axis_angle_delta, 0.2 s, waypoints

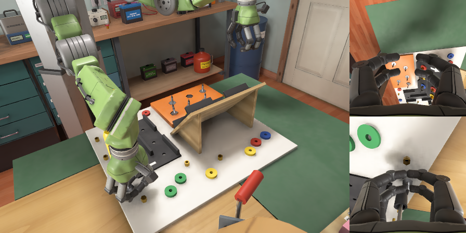R 376 -467 24, -10 4 -99, -35 -94 0, 0, tips 18 -8 130, 18 5 130, -18 9 130, -18 -11 130. L 585 69 204, 1 0 -100, 65 -76 0, 30, tips 18 23 131, 18 -23 131, -18 -23 131, -18 23 131. Base. Camera 636 -791 529, -29 76 -59, 95 31 -7

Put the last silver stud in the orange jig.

right position: 1.5 3.0 3.8; rotation: -0.31 0.14 0.94 0.6; gripper: 0.1; thumb: 0.0 0.1 -0.1; index: 0.0 -0.2 -0.2; middle: 0.0 -0.3 -0.1; ring: 0.0 0.3 -0.1
left position: 0.0 0.1 0.0; rotation: 0.99 -0.15 0.00 0.4; gripper: 3.0; thumb: 0.0 0.0 0.0; index: 0.0 0.0 0.0; middle: 0.0 0.0 0.0; ring: 0.0 0.0 0.0
base: 0.1 0.0 0.0
